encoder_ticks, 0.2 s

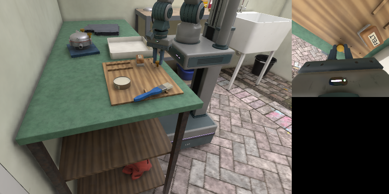R joints -41 20 -2 138 1 22 -6, 320 211 859, 1 0 -100, 71 -71 1, 23. Torso joints 496. Base. Camera 579 916 1195, -22 -77 -60, -97 26 3
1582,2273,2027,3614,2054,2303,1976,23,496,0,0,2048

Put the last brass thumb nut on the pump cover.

1583,2255,2026,3612,2052,2323,1975,0,496,0,0,2048
